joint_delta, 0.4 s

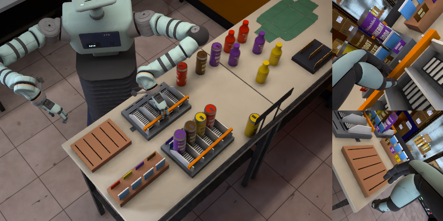R joints 87 71 -51 98 127 -82 12, 552 -178 182, 0 0 -100, 52 85 0, 46, tips 13 10 104, 20 68 105, 5 69 105. L joints 112 75 -102 127 90 -104 146, 511 262 78, 6 10 -99, -82 -56 -11, 7, tips 13 -32 105, 19 -52 108, 3 -51 108. Torso joints 177. Base. Camera 1469 182 1511, -56 6 -82, 10 99 0

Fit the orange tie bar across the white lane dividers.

R501499500498500499500501t500500500i500500500m500501500 L495498499499494502502499t500501500i500499500m500499500 B500500500
